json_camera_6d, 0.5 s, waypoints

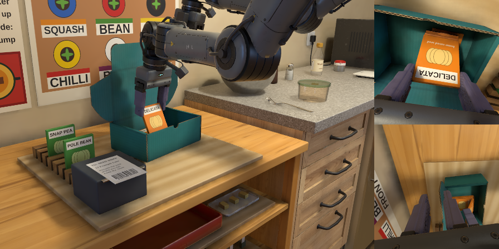R -13 -248 1171, -21 93 29, 75 34 -56, 26. L -104 -47 1018, -13 90 42, -65 24 -72, 74. Base. Camera 406, 1 -95 -31
{"right": {"position": [-0.013, -0.248, 1.171], "rotation": [0.622, -0.106, 0.776, 0.755, 0.343, -0.559], "gripper": 0.026}, "left": {"position": [-0.104, -0.047, 1.018], "rotation": [0.744, 0.370, -0.556, -0.654, 0.237, -0.718], "gripper": 0.074}, "base": [0.000, 0.000, 0.000]}

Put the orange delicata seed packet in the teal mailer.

{"right": {"position": [-0.013, -0.249, 1.171], "rotation": [0.622, -0.105, 0.776, 0.755, 0.343, -0.559], "gripper": 0.026}, "left": {"position": [-0.138, -0.015, 1.057], "rotation": [0.686, 0.584, -0.434, -0.654, 0.233, -0.720], "gripper": 0.072}, "base": [0.000, 0.000, 0.000]}
